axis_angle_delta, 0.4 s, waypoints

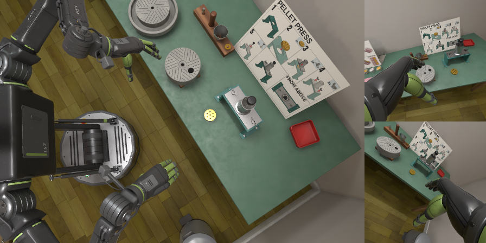R 476 -177 275, 1 1 -100, 88 48 2, 96, tips 15 -12 123, 21 106 124, 4 106 125, -13 107 122, -28 104 102. L 479 169 347, 24 -34 -91, -82 -57 0, 96, tips 15 12 123, 21 -106 124, 4 -106 125, -13 -107 122, -28 -104 102. Base. Camera 569 -135 1106, 2 14 -99, 99 -12 0

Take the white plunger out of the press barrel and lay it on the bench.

right position: 0.1 0.0 0.0; rotation: 0.30 0.90 0.32 0.1; thumb: 0.0 0.0 0.0; index: 0.0 0.0 0.0; middle: 0.0 0.0 0.0; ring: 0.0 0.0 0.0; little: 0.0 0.0 0.0
left position: 0.1 0.0 0.0; rotation: 0.25 0.97 -0.05 0.1; thumb: 0.0 0.0 0.0; index: 0.0 0.0 0.0; middle: 0.0 0.0 0.0; little: 0.0 0.0 0.0
base: 9.1 -6.8 6.7
